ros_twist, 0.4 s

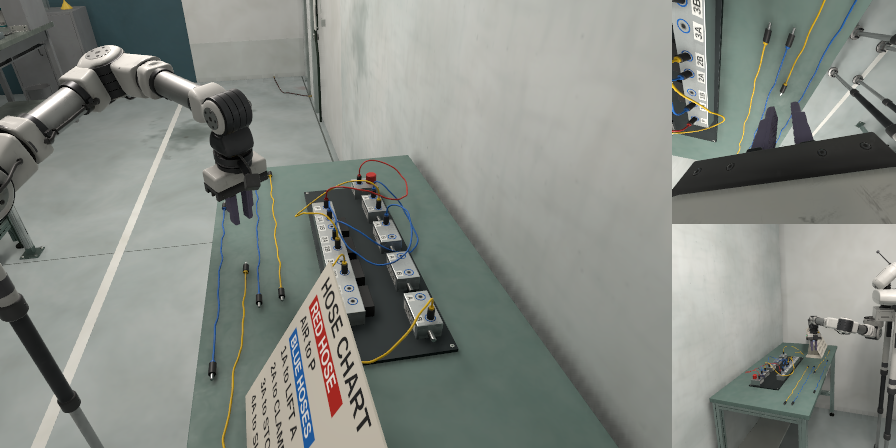R 661 40 181, -3 14 -99, -86 -51 -5, 20. Base. Camera 682 -739 648, 18 82 -55, 97 -23 -2

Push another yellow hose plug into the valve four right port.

twist: {linear: {x: -0.010, y: 0.027, z: 0.010}, angular: {x: 0.08, y: 0.11, z: -0.16}}
gripper: {position: 0.022}
cmd_vel: {linear: {x: 0.000, y: 0.000}, angular: {z: 0.000}}
